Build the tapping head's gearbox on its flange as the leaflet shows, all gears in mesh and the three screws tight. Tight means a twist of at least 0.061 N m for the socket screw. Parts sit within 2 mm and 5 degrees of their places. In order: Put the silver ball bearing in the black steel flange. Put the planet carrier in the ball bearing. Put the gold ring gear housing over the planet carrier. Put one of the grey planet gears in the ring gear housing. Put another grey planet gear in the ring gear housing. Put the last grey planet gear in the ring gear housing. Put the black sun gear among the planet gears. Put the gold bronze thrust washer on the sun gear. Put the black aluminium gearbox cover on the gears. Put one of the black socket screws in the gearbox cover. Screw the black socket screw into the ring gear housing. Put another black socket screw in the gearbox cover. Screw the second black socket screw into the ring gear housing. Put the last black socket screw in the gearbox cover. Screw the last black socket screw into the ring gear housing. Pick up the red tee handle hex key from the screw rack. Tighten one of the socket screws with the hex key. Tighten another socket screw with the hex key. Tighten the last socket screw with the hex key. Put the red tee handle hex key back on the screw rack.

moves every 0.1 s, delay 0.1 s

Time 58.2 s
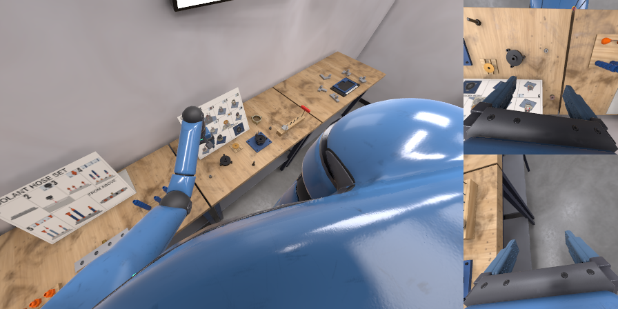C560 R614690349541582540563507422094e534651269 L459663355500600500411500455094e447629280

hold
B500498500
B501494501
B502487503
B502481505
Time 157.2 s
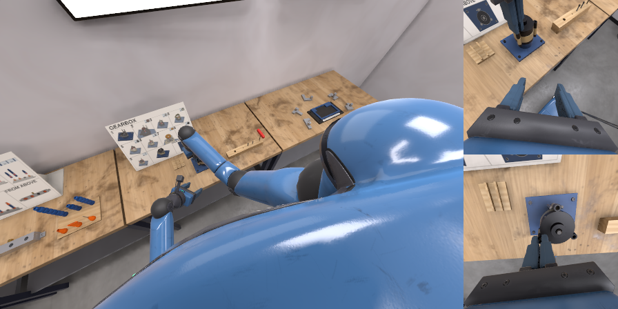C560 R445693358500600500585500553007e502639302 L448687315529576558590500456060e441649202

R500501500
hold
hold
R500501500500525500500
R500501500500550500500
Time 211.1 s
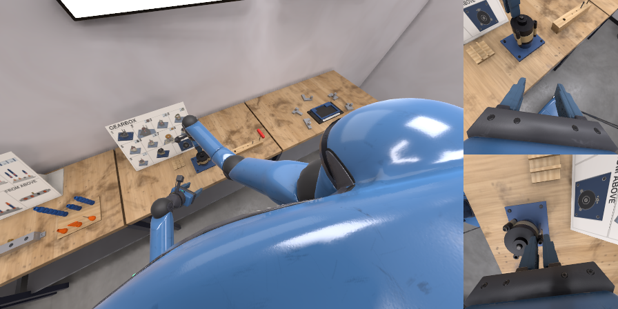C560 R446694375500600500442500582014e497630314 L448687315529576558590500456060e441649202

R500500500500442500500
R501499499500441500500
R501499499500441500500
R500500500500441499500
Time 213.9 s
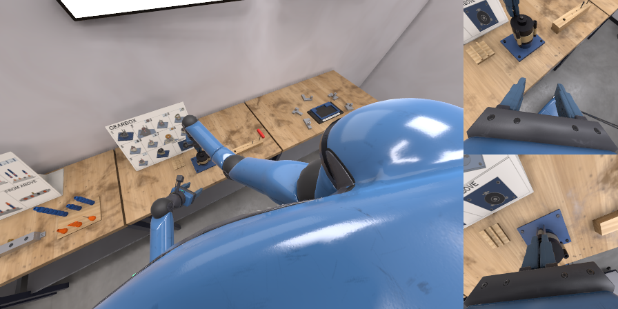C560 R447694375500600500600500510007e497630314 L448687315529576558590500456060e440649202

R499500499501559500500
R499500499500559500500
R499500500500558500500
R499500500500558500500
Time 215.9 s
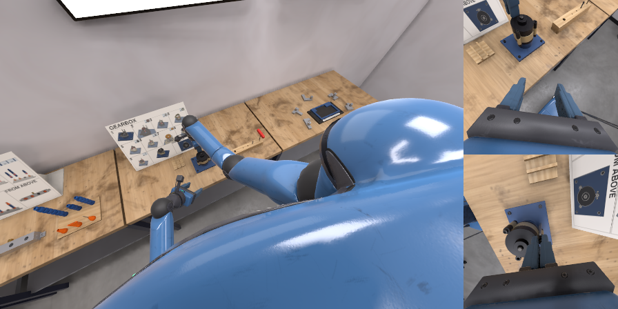C560 R446694375500600499458501591007e497630314 L448687315529576558590500456060e440649202

R500500501501559500500
R500500500500559500500
R500500500500545500500
R500500500500521500500
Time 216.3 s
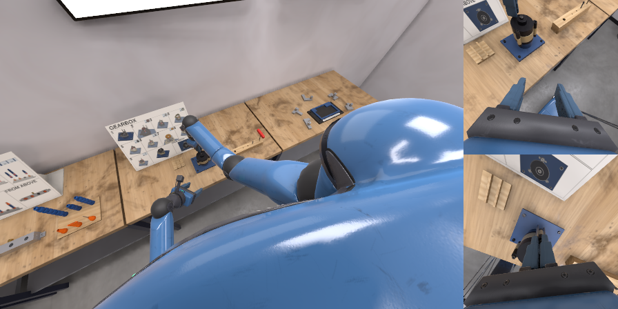C560 R446694375500600500552500585007e498630314 L448687315529576558590500456060e441649202

hold
R500500500500501500500
hold
hold
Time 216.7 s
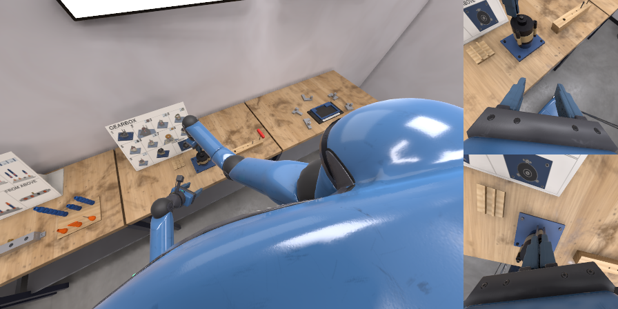C560 R446694375500600500561500579007e498630314 L448687315529576558590500456060e441649202

R500500500500499500510
R500500500500500500506
R500500500500500500500
hold
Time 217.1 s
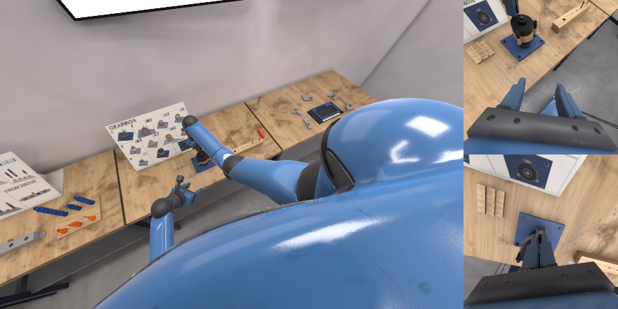C560 R446694375500600500561500579007e497630314 L448687315529576558590500456060e441649202

hold
hold
R500499500500487500500
R500499500500463500500
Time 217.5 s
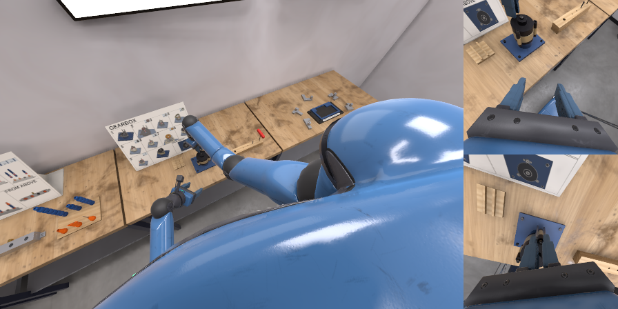C560 R446695375500600500558500581013e498630314 L448687315529576558590500456060e441649201

R500499500500447500500
R500500499500442500500
R500500499500441500500
R500500500500441500500
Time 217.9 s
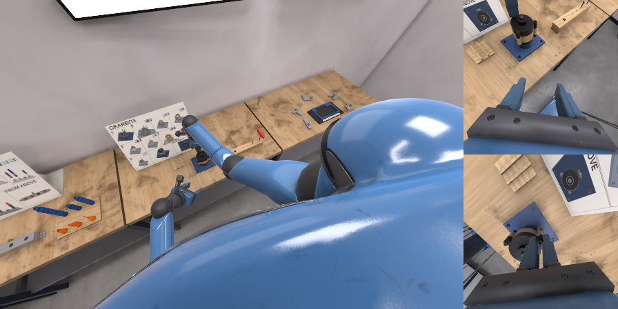C560 R446694375500600500495500600013e497630314 L448687315529576558590500456060e441649202

R500500500500441500500
R501500500500441500500
R501500500500442500500
R500499500500442500500
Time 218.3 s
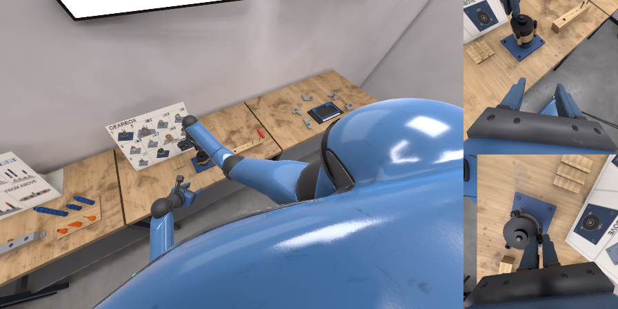C560 R446694375500600500412500548013e497630314 L448687315529576558590500456060e441649202

R500499500500441500500
R500500500500441500500
R500500500500442500500
R500500499500441500500
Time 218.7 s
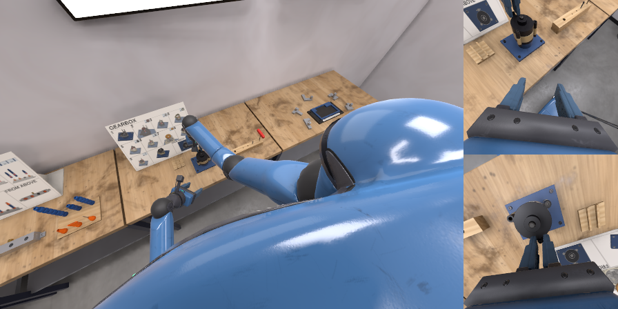C560 R446694375500600500407500462013e497630314 L448687315529576558590500456060e441649202

R500500500500441500500
R500500500500441500500
R500499500500442500500
R500499500500442500500
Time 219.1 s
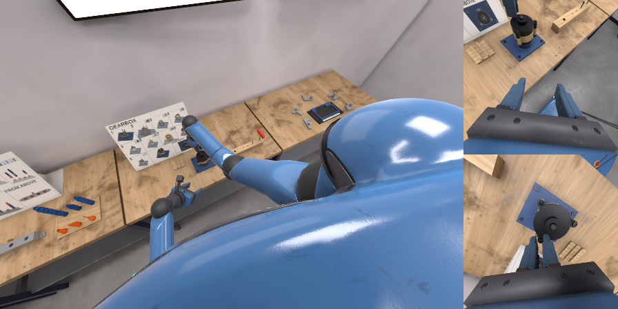C560 R446695375500600500462500408013e497630314 L448687315529576558590500456060e441649202

R500500500500441500500
R500500500500441500500
R500500499500442500500
R500499499501441500500
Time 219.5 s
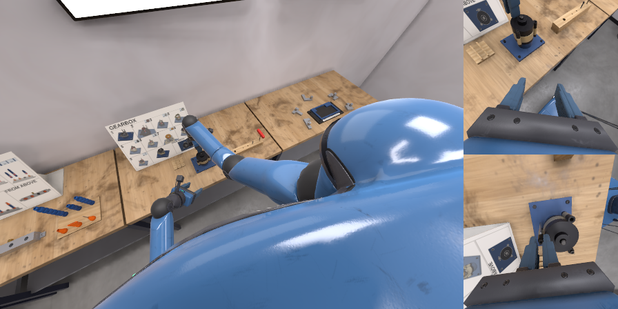C560 R446694375500600500548500412013e497630314 L448687315529576558590500456060e441649202

R501500500501441500500
R501500500500442500500
R500499500500442500500
R500499500500441500500
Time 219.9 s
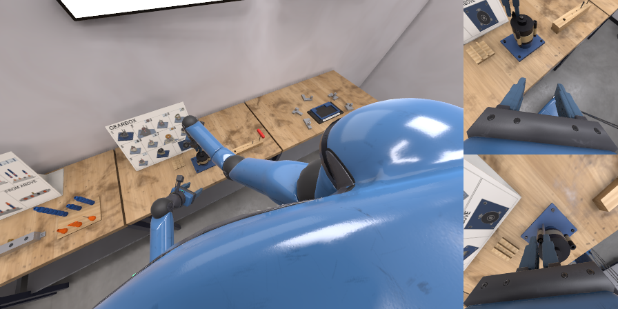C560 R446694375500600500600500493013e498630314 L448687315529576558590500456060e441649202

R500500500500454500487
R500500500500479500500
R500500500500495500500
hold
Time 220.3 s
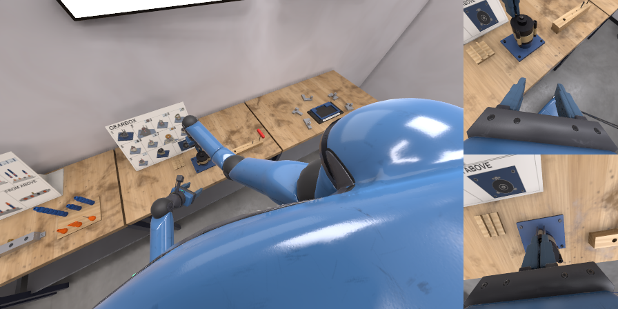C560 R447694375500600500589500545007e497630314 L448687315529576558590500456060e441649202

hold
hold
R500500500500513500500
R500500500500537500500
R500500500500553500500
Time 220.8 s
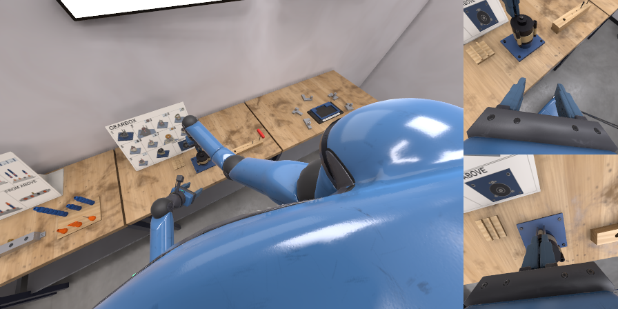C560 R446694375500600500593500538007e497630314 L448687315529576558590500456060e440649202

R499500500500558500500
R499500499500559500500
R499500500500559500500
R499500500500558500500
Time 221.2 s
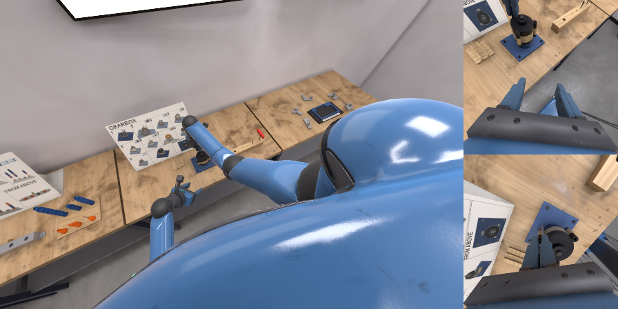C560 R446694375500600500589500455007e497630314 L448687315529576558590500456060e440649202

R499500500500558500500
R499500500500559500500
R498500500500559500500
R498500500500559500500
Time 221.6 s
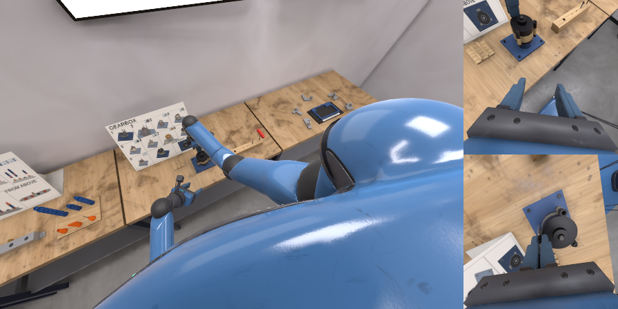C560 R447695375501600500510500400007e497630314 L448687315529576558590500456060e440649202

R498500500501559500500
R498500501501558501500
R499500501500558501500
R499500501500559501500
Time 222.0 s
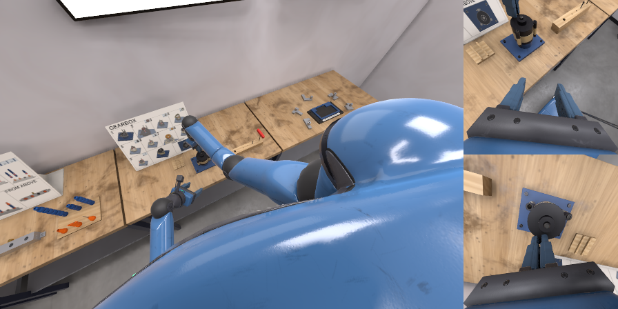C560 R447695375500600500428500430007e497630314 L448687315529576558590500456060e440649202

R499500501500559500500
R499500501500559500500
R499500501501559500500
R499500501501558500500
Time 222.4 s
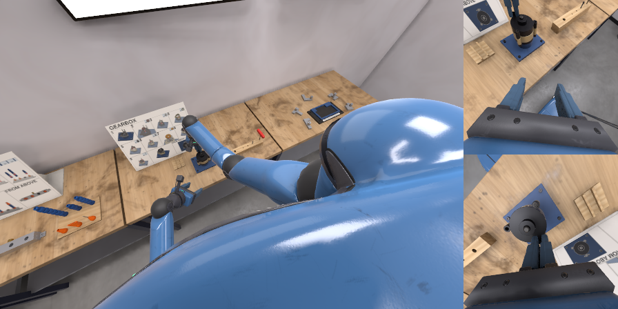C560 R447695375500600499401500513007e497630314 L448687315529576558590500456060e440649202

R499500501501558500500
R499500501500559500500
R499500501500559500500
R499500501501558500500
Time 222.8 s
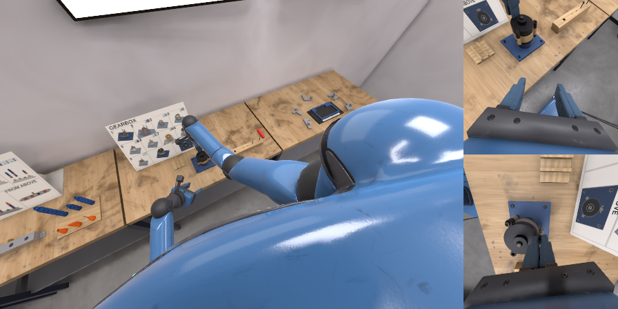C560 R446695375500600499448501585007e497630314 L448687315529576558590500456060e440649202

R500500501501558500500
R500500501501559501500
R500500501500559500500
R500500500500546500500
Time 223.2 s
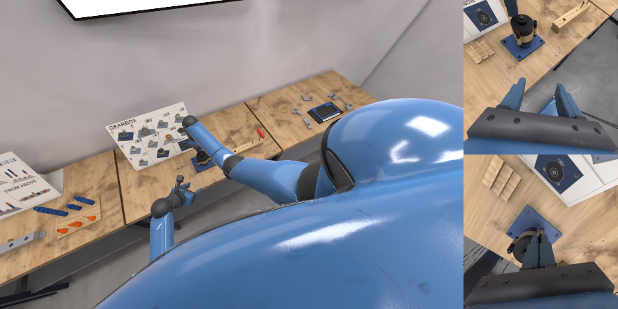C560 R447695375500600500534500594007e498630314 L448687315529576558590500456060e441649202

R500500500500522500500
hold
hold
R500499500501500500510
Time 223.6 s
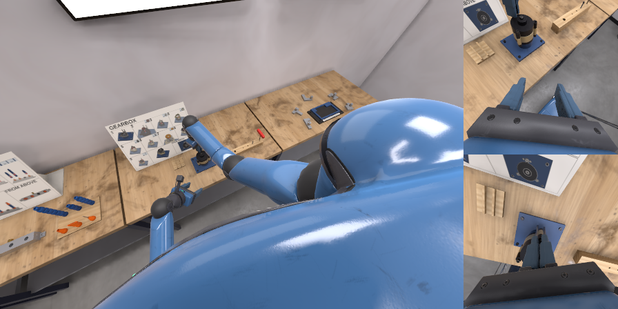C560 R446695375500600500561500579007e497630314 L448687315529576558590500456060e440649202

R500499500501500500507
hold
hold
R500500500500496500500
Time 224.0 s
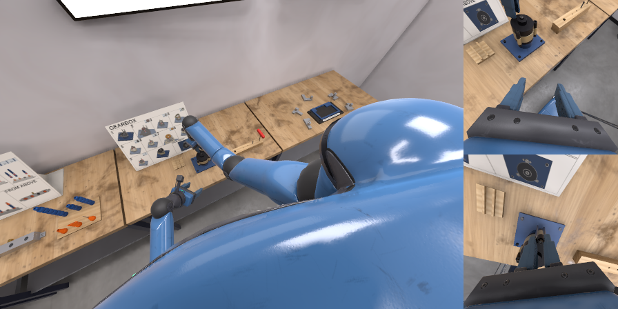C560 R447695375500600500561500579017e498630313 L448687315529576558590500456060e441649202

R500500500500475500500
R500500500500453500500
R500500500500443500500
R500500500499441500500
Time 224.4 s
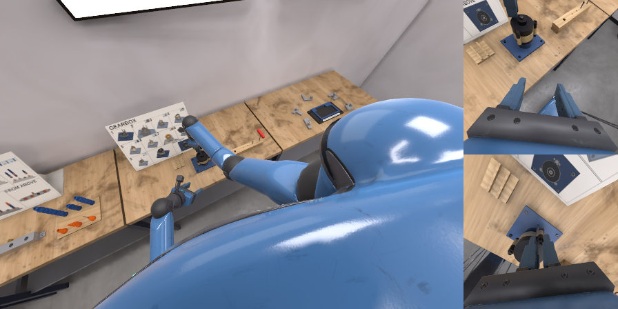C560 R446695375500600500528500596014e498630313 L448687315529576558590500456060e441649202

R500499500500441500500
R500499500500442500500
R500500499500442500500
R500500500500441500500
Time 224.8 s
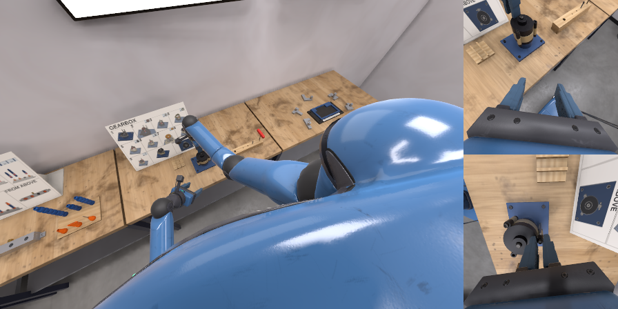C560 R446695375500600500443500582014e497630314 L448687315529576558590500456060e441649202

R501500499500441500500
R500500500500441500500
R500500500500441500500
R500499500500442500500
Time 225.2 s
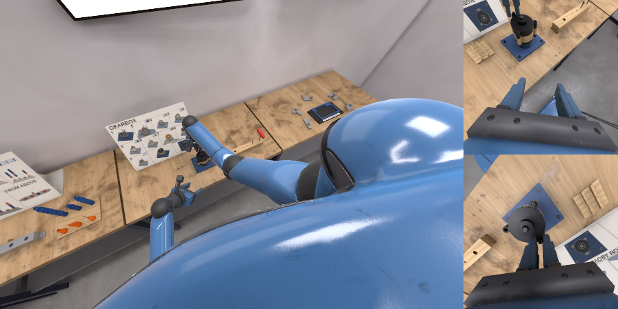C560 R446695375500600500400500494014e497630314 L448687315529576558590500456060e441649202

R500500500500442500500
R500500500500441500500
R500499500500441500500
R500499500500442500500
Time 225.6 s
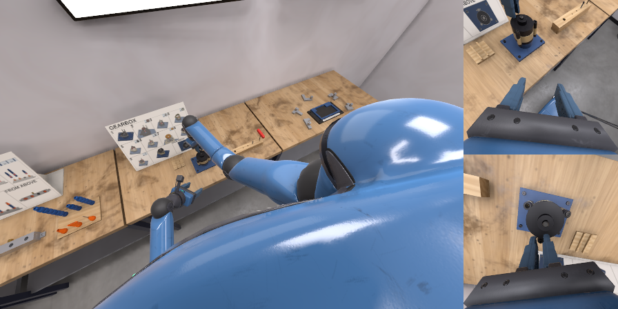C560 R446695375500600500442500419014e497630314 L448687315529576558590500456060e441649202

R500500500500442500500
R501500499500441500500
R501500499501441500500
R500500500501441500500
